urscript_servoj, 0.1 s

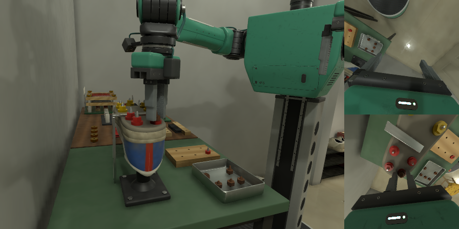R joints 97 12 -102 65 -80 82 125, 717 -40 191, 1 0 -100, -96 -27 -1, 25. L joints 116 57 -103 121 106 -90 63, 473 253 295, -1 0 -100, 0 100 0, 110. Torso joints 640. Camera 1001 299 286, -68 -70 -21, -72 69 4
servoj([1.6883, 0.2150, -1.7839, 1.1303, -1.3962, 1.4376, 2.1860]) # right
rq_move(197) # right
servoj([2.0196, 0.9868, -1.7981, 2.1175, 1.8581, -1.5765, 1.1031]) # left
rq_move(0) # left
set_torso([0.640])

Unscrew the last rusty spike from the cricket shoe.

servoj([1.6941, 0.2106, -1.7962, 1.1227, -1.3794, 1.4380, 2.5545]) # right
